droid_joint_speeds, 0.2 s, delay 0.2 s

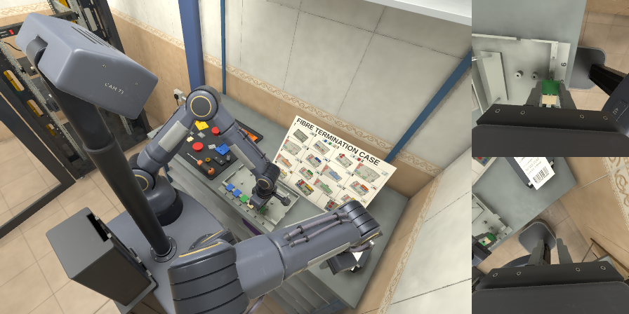R joints 12 -18 -13 115 -23 75 9, 241 -400 251, 0 0 -100, -50 -86 0, 26. L joints -39 57 14 96 -34 50 -14, 342 -131 51, 0 1 -100, -100 -2 0, 33. Torso joints 574. Base. Camera -74 -364 902, 48 44 -76, 69 -72 2

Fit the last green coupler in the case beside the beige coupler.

[0.00, 0.00, 0.00, 0.00, 0.00, 0.00, 0.00, 0.77, 0.00, 0.01, -0.01, 0.03, -0.01, -0.04, 0.01, 0.79, 0.000, 0.000, 0.000, 0.00]
